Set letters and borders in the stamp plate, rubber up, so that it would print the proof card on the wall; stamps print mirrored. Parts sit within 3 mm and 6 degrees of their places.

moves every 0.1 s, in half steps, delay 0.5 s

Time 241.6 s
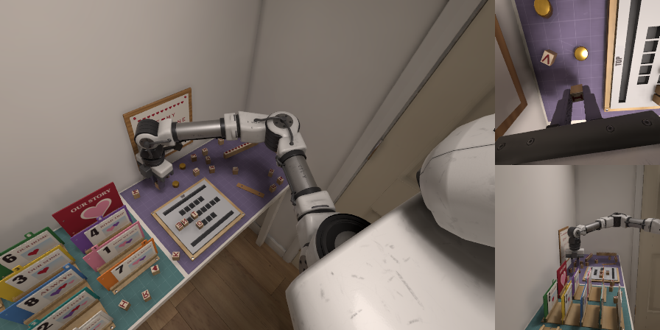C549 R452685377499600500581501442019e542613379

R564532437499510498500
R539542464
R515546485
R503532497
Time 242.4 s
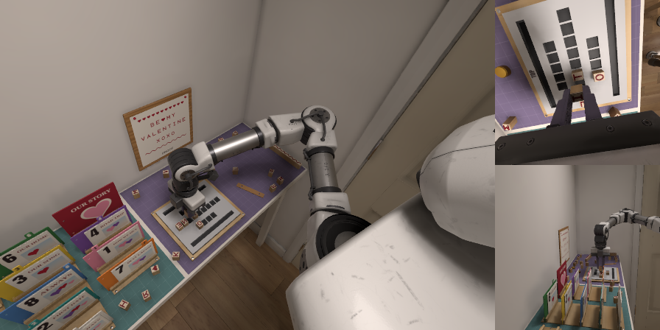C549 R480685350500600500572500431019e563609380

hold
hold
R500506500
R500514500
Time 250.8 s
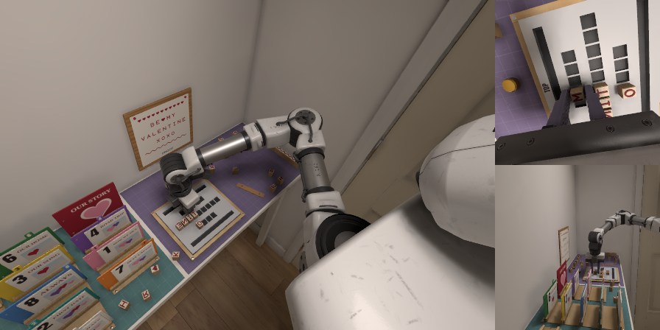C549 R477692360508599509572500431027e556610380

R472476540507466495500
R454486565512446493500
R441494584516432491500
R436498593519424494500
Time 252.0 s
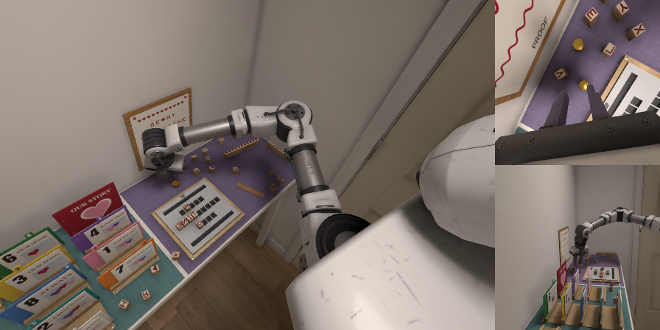C549 R457682390497594533600500508032e546606378

hold
hold
hold
R500516500
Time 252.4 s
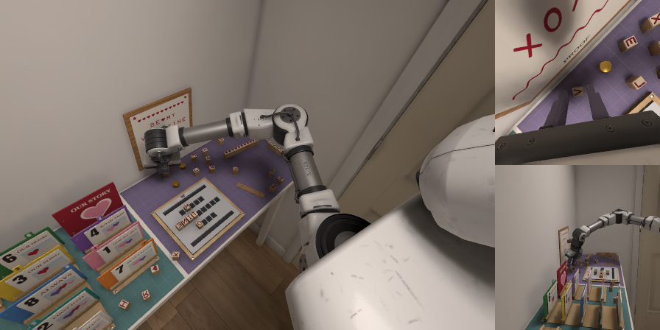C549 R453687396492593536597499524032e545608379

R499530503
R499534503
R498526501500500500468
R500514500
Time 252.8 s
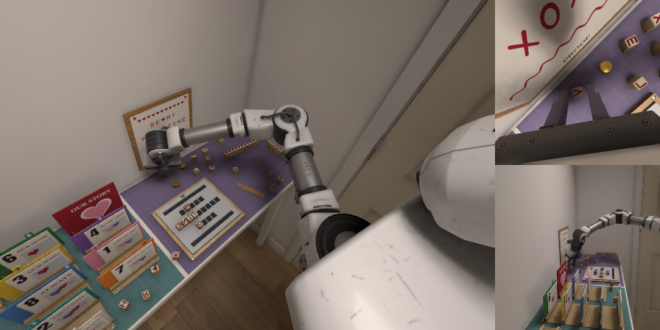C549 R453687396491593537597500524032e546608379

hold
hold
hold
hold
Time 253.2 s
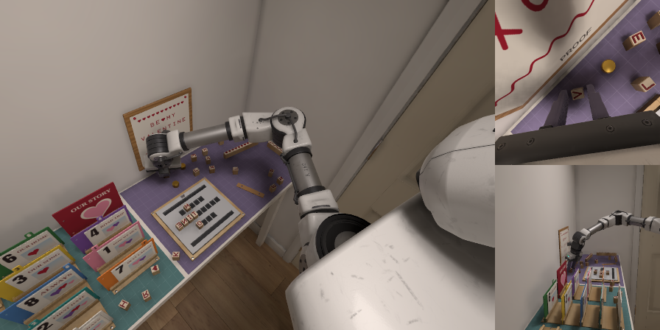C549 R453692396491593536597500524032e544611379

R502496499500502500500
R515472494500508500500
R533446486500518500500
R560440472500534500500
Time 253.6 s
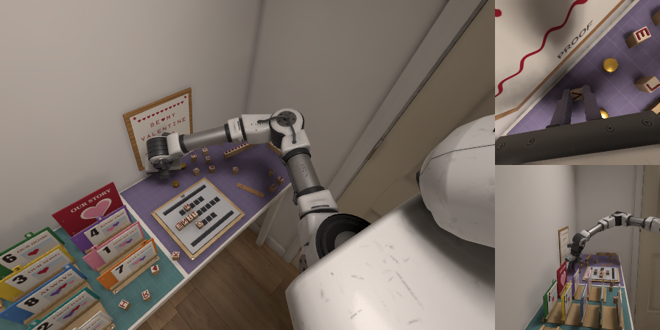C549 R453693396491593537597500524019e544612379

R582452458499548498500
R595474453499558498500
R600490450499560498500
R604500449499562498500
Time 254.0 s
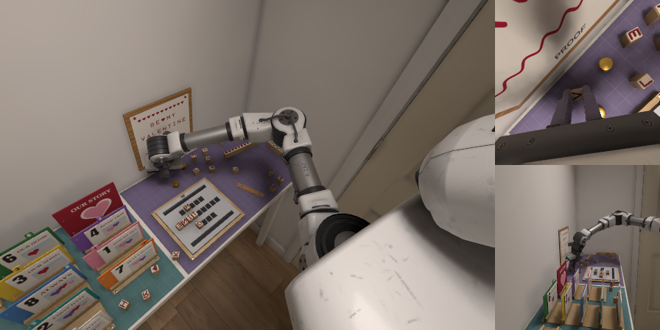C549 R456688395493593537598500518019e547608379

R604504449499562498500e548494499
R600506450499560498500e548500499
R593512453499556498500
R569526464499542498500
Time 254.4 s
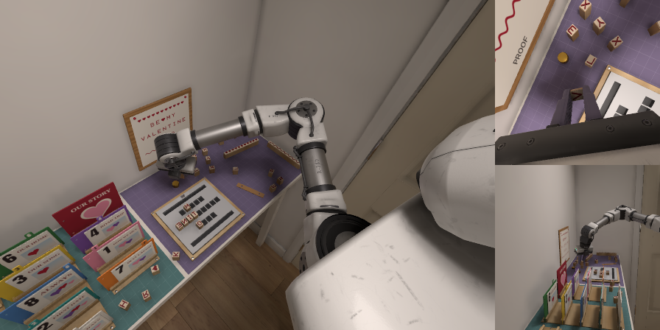C549 R472681387505593537599501485019e554601378

R544536477499528498500
R521528489500514500500
R508514494
R501504497
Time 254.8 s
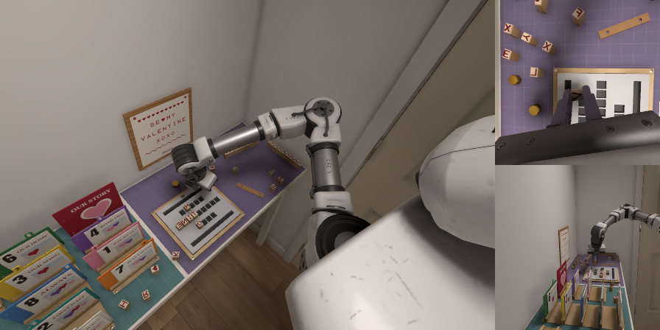C549 R493682376520593532583500445019e564599378

hold
hold
hold
R501508502
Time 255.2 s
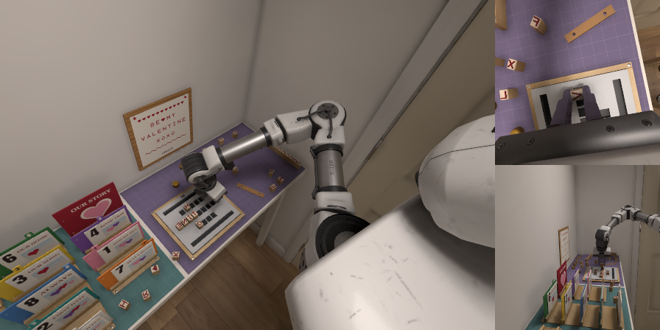C549 R502687372526593527572500431019e568602378

R501516502
R498520501
R498518501
R500512500
hold
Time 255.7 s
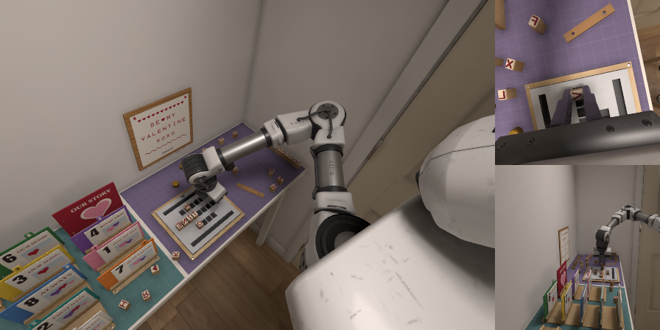C549 R501688372526593527572500431019e568602378

hold
R500502500500500500510
R500502500500500500508
hold
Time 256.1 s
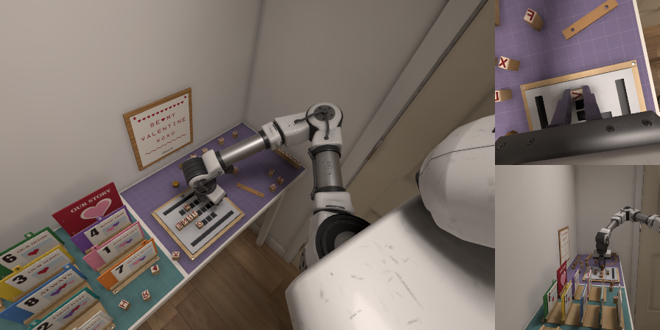C549 R501691372526593528572500431019e567604379

hold
R500500500
hold
R500484500
R500456500
R503446507498502501500
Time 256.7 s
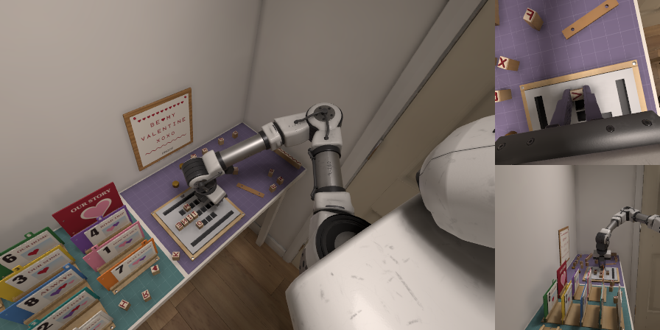C549 R501692372526593528572501431026e567604379

R508458523496502502500
R517476549493504505500
R525486578491506508500
R532490599488508512500
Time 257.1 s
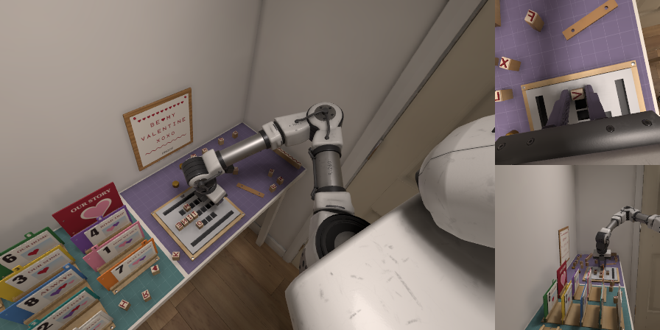C549 R501688372526593528572500431027e568602378

R536494609487508514500
R537496610487508516500
R536498613489508516500
R536500613488508514500
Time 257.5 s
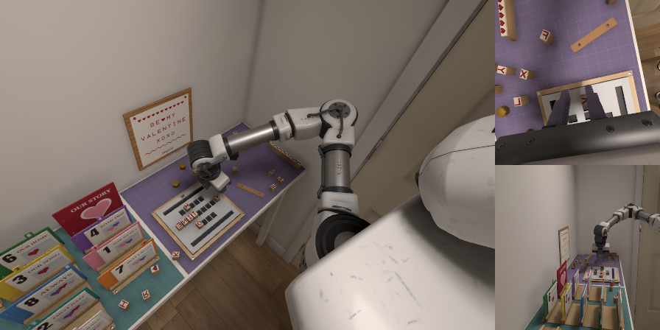C549 R505681382523595523570500429027e577599376

R536504613488508514500
R535508611489508516500
R533510608491506515500
R527518588492506512500
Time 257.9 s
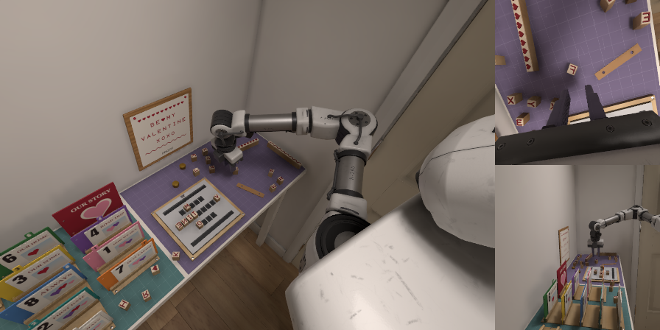C549 R513680405514598512566500425027e590604374

R518530562495504509500
R511532535
R504522514
R499508503
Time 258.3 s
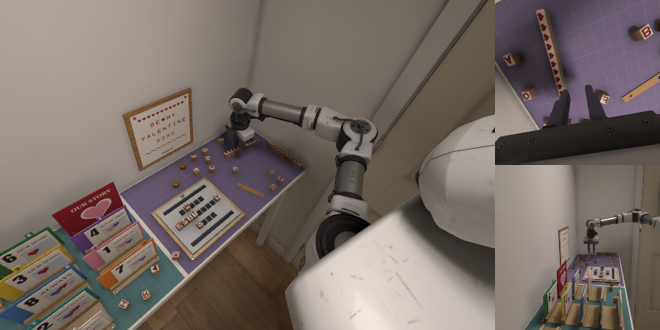C549 R520681426505600503562499421027e592609374

hold
hold
hold
R500516500500502500500
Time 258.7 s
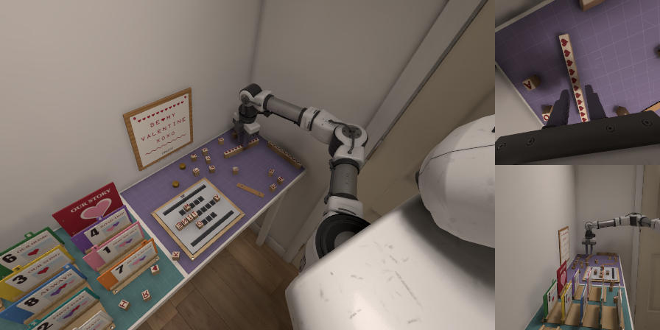C549 R524687437500600500560500420027e589616376

R501532502
R501534502500502500500
R500524500500502500473
R500514500
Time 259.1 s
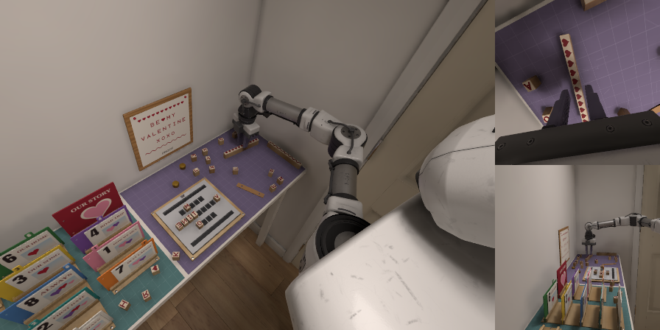C549 R524688437500600500560500420027e589617376

R500506500
hold
hold
hold
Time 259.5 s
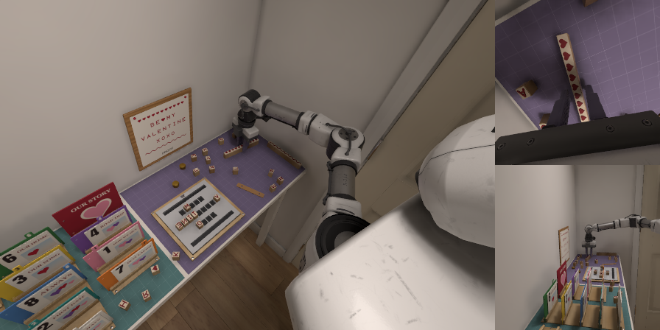C549 R524694437500600500559500419027e589620377

R499494498
R490470487500498500500
R478446470
R460438443500496500500
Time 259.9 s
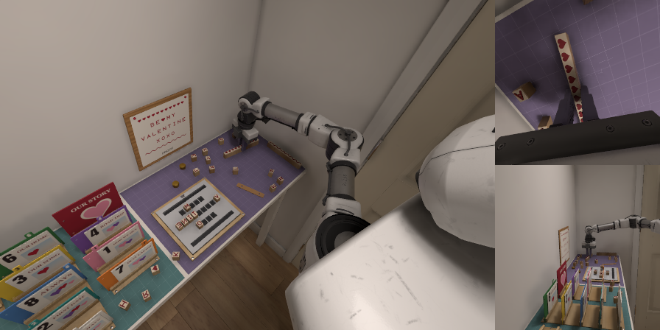C549 R524694437500600500559500419013e588620377

R446446421500494500500
R435464406498492501500
R431482401498492501500
R429494402497494499500
R429498402499494498500e469498509
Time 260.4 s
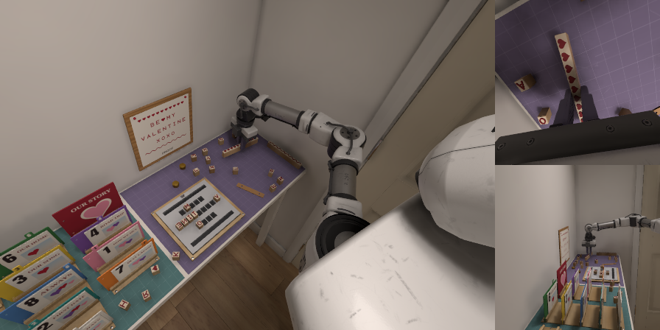C549 R521687433500600500560500420013e590615376

R429500400500492500500
R430502399500492500500
R429504402498492501500
R430508404498492501500
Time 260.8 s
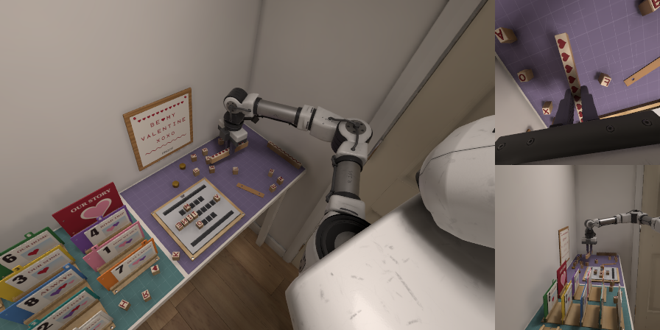C549 R507680414500600500564500423013e587610376

R433510405500494500500
R438514411500494500500
R452528434
R471540458498496501500
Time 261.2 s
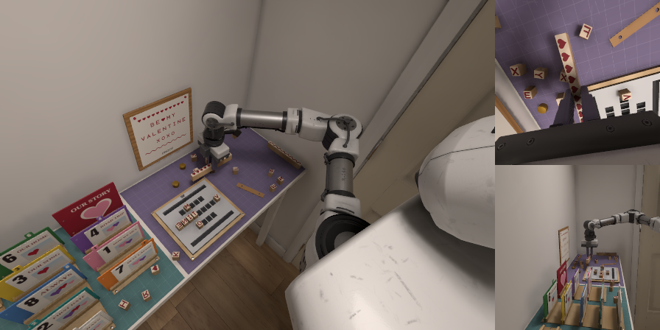C549 R493680395500600501567500426013e581610378

R485532480
R495514493
hold
R501500502
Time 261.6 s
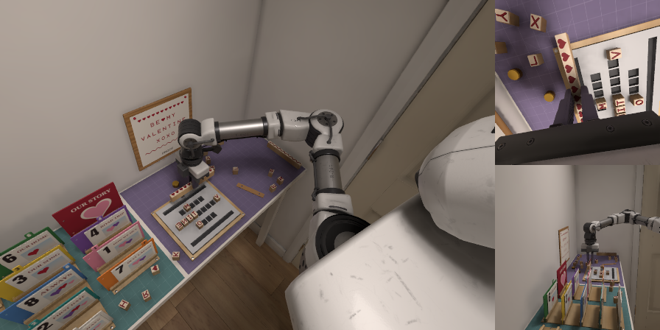C549 R477683373500600500571500430013e565611380

hold
hold
hold
R500506500
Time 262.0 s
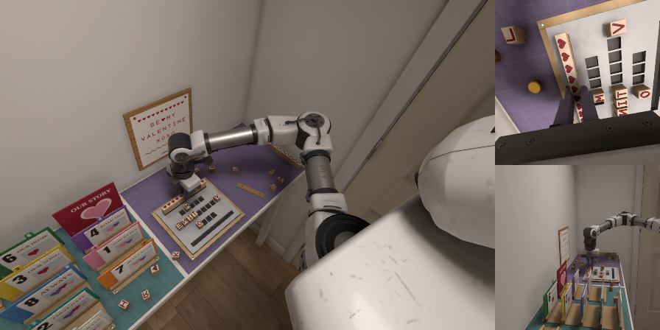C549 R475688370500600500572500431013e563613381

R500514500
R500520500
R500518500
R500512500
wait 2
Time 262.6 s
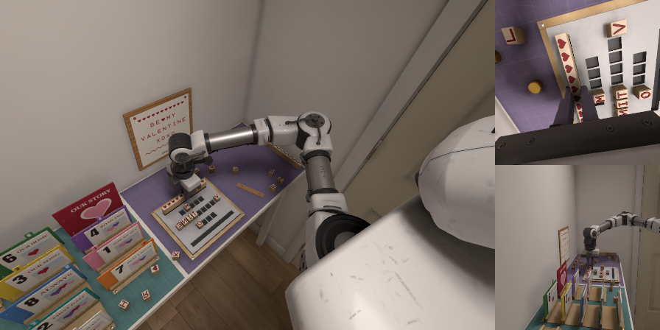C549 R475689370500600500572500431013e563614381

R500502500500502500510
R500502500500502500508
R500502500500500500500
hold
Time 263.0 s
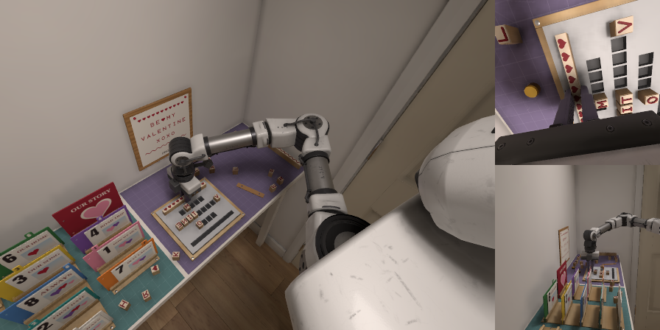C549 R475692370500600500572500431013e562615381

hold
hold
R500484500
R500458500
R504452509500502500511
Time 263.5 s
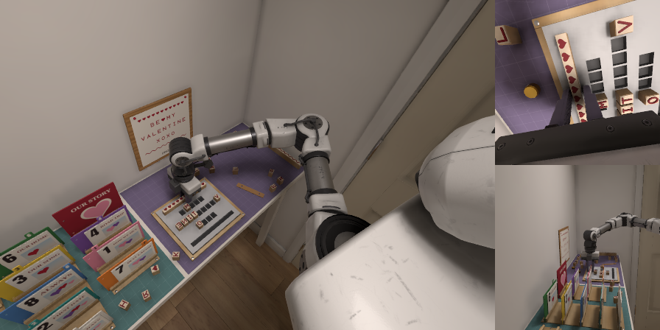C549 R475693370500600500572500431021e562615381

R509472527499506503500
R517490556495516504500
R527494588491524508500
R536492613490530513500
R540496624491532515500
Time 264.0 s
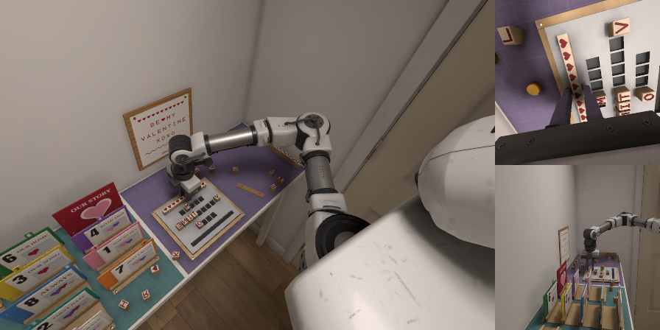C549 R475687370500600500572500430021e563612380

R540502624492532512500
R539508620492532512500
R533510601496528511500
R524510570498520510500
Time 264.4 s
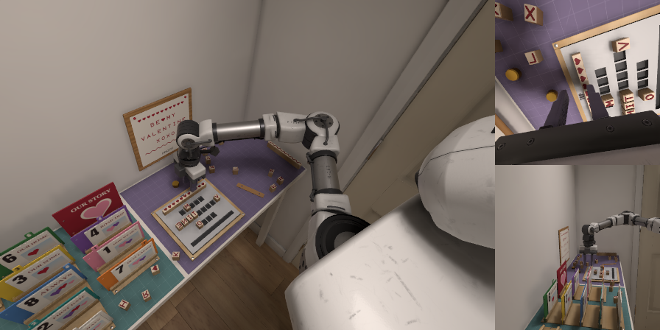C549 R479684384495600496562500422032e573614380

R512510538500510504500
R504508515501504502500
R500506504
hold
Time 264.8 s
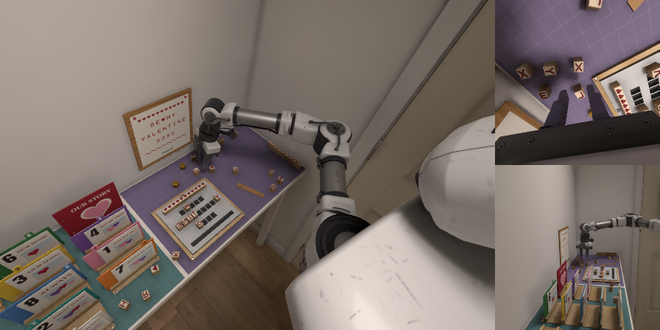C549 R488685410484598492542499409032e580619379

hold
hold
R498516501
R498530501
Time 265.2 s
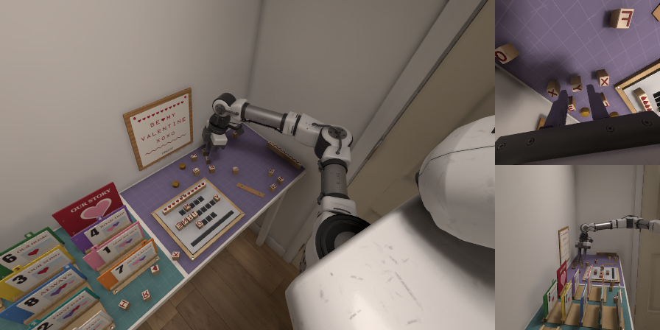C549 R491687417481598492535500407032e581621379

R499534498
R499526498500500500468
R500514500
hold
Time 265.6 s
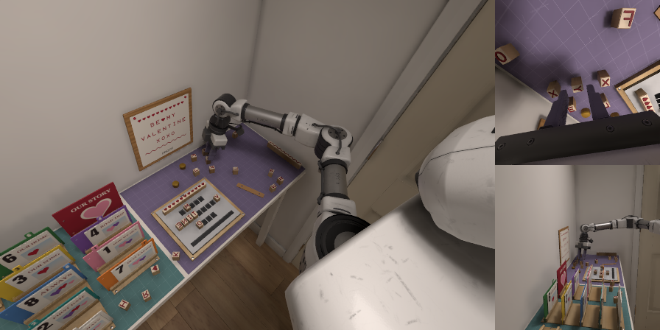C549 R490688417481598493536500407032e581622379

hold
hold
hold
R501494497500502500500
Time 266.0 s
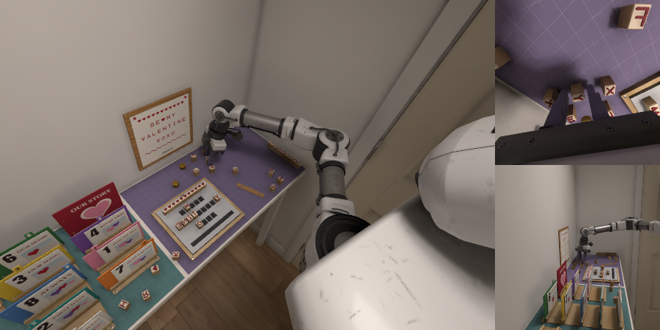C549 R490694417481598493536500407032e580624379

R501470487500512500500
R503444472500528500500
R506428447500550500500
R507426425499570498500e542438482
R506440413497582499500e533436481
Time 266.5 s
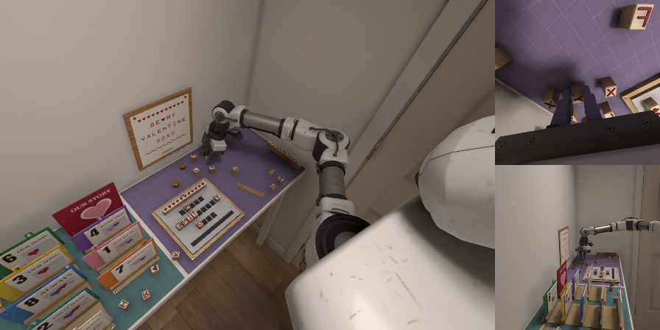C549 R490694417481598493536500407019e581624379

R502456410498588501500e525442483
R500476413500590500500
R497490416499590498500
R492498421497590499500
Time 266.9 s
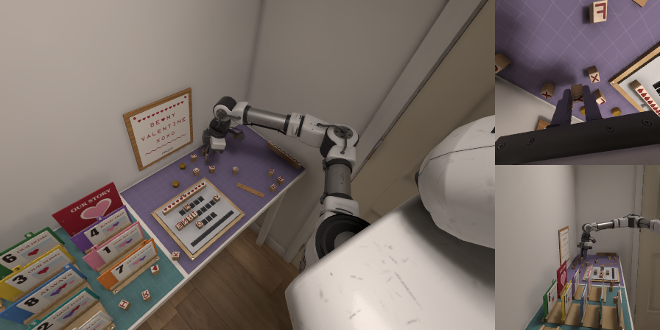C549 R491682409479598499509501400019e588614376

R487500425498590501500
R481500432500590500500e438470507
R477502436499590498500e429504517
R472504440499590498500e422516521
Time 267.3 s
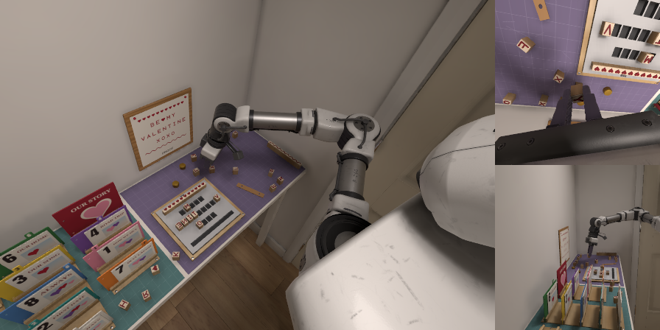C549 R491674393481598510455501411019e591604374

R468504442500590500500e414504513
R464504446500590500500e409494506
R462506451500590500500e411496501
R462506458500584500500e419500498
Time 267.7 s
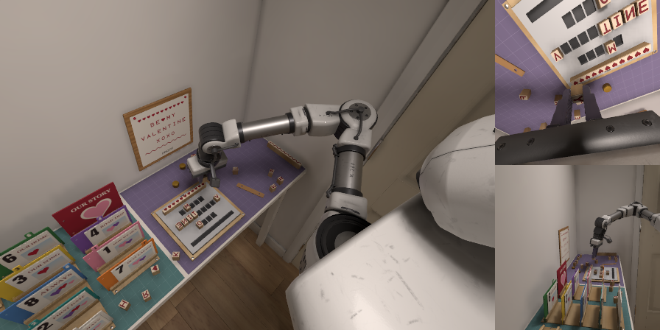C549 R488673375492598520407500463019e578596375

R464506463500572500500e430502495
R474502474500550500500e453502496
R486506487500528500500e475502498
R496528495501512502500e488516503
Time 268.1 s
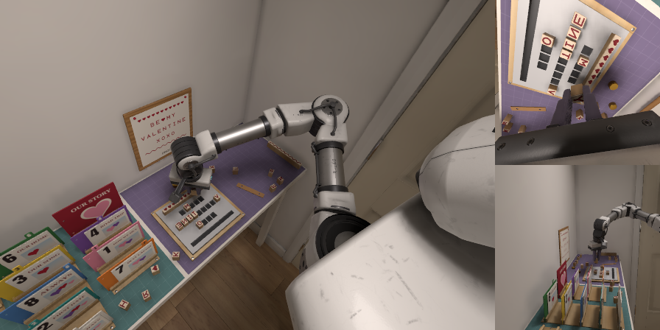C549 R481674363506598520404500527019e559596377

R499550498
R499558498
R498552501500500500500
R498532501
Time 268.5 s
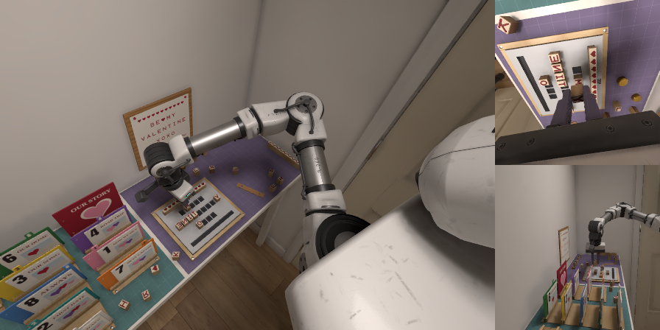C549 R475675357514598515424501565019e549597376

R500512500
hold
R500500500
hold
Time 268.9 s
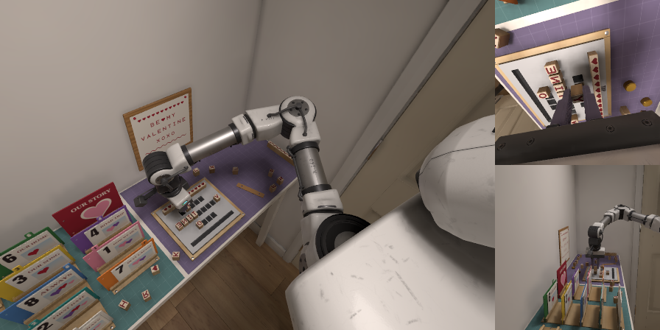C549 R474685356514598515428500569019e546603378

hold
hold
R498502501
R496504502
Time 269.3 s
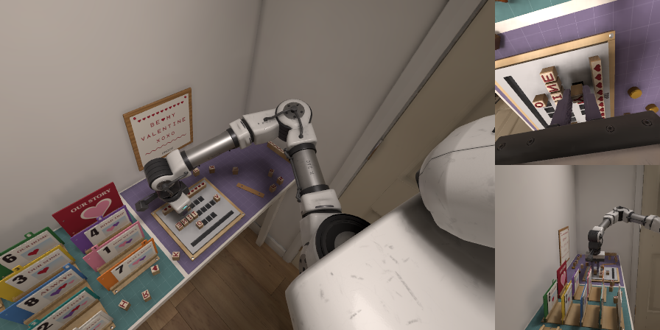C549 R474688356514598515428500569019e546603378

R498508501
R500510500
R500514500
R500516500
R500512500
hold
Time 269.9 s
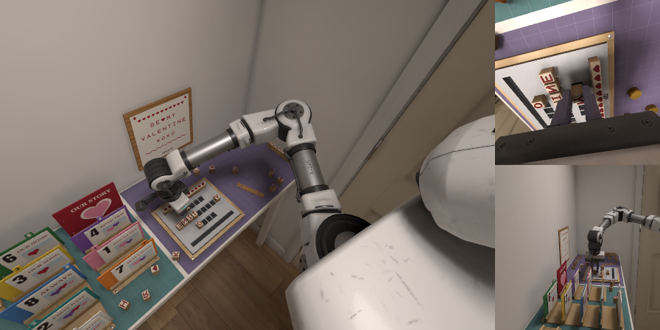C549 R473689356514598515428500569019e545604378

hold
R500502500500500500510
R500502500500500500508
hold
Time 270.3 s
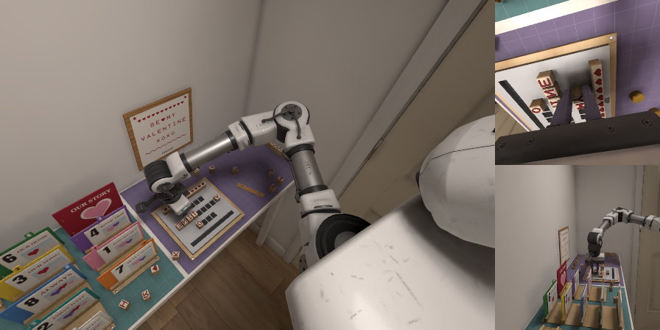C549 R473692356514598515428500569019e545605378

hold
hold
hold
R501484502
R501456502
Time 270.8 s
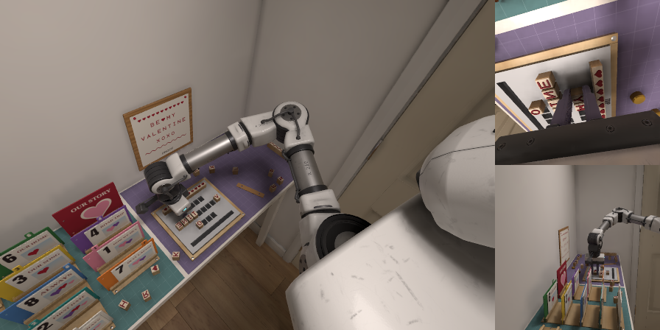C549 R473692356514598515428500569025e545605378

R507436486500496500505
R515432459499486498500
R529446420501468497500
R543470377503448497500
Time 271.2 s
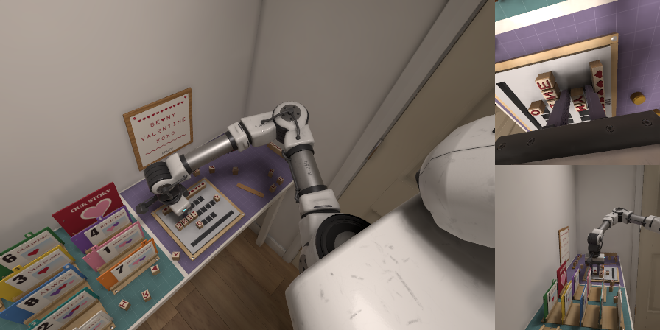C549 R473692356514598515428500569027e545605378

R542488355506434498500
R527496360506428498500e429490481
R500500383504426498500e418508481
R469502409504426498500e410540482
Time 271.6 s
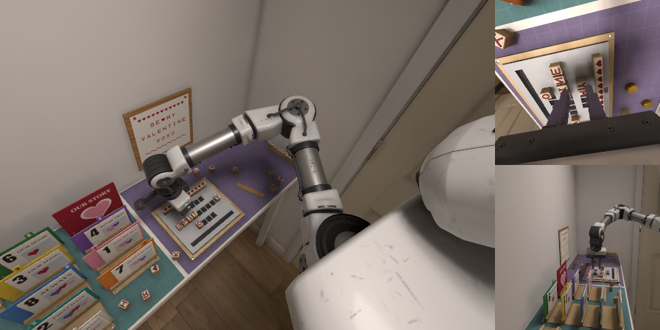C549 R475679351513598516423500564032e547597376

R442510436504428498500e417546484
R420526460502430499500
R420538480503440501500
R439544489503458501500
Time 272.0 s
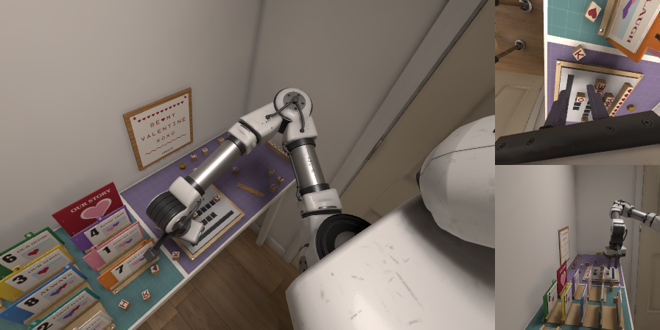C549 R482676325506597524404499527032e539593373

R462538497501476502500
R483524501
R496510502
hold
